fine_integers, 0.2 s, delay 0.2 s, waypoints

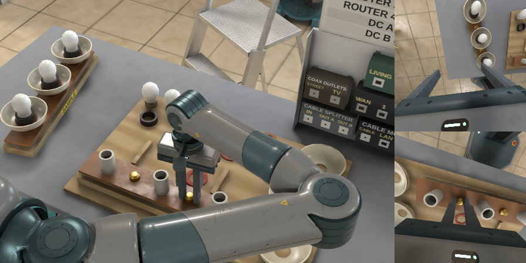R 453 -269 933, 0 0 -100, -9 100 0, 24. L 564 410 1205, 0 0 -100, 0 -100 0, 128. Base. Camera -264 -633 1917, 65 31 -70, 43 -90 -1
45302,-26894,93333,-1435,31363,34,2398,56395,40979,120497,31410,10,-25,12800,0,0,0

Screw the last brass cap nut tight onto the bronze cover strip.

45255,-26866,93367,8855,30126,18,1187,56392,41031,120494,31413,11,-6,12800,1,-37,-1
